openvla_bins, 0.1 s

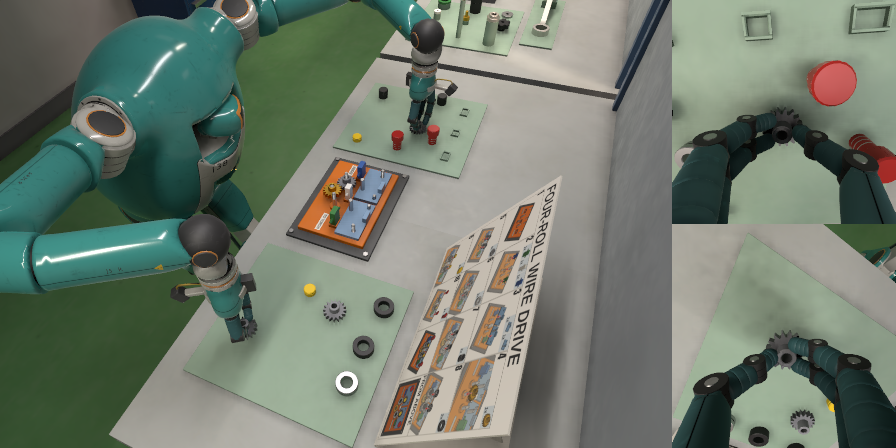R -165 174 816, 7 65 76, -17 -74 65, 10, tips 0 -14 145, 12 12 146, -12 14 146. L 215 -264 1210, 6 64 76, -51 68 -53, 15, tips 0 17 145, 12 -15 146, -12 -16 146. Base. Camera 786, -6 -65 -76

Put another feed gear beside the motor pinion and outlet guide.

135 111 131 126 118 117 0 128 129 127 128 128 128 128 127 128 128 128 128 128 128 128 34 128 128 128 128 128 128 128 128 128 128 128 128
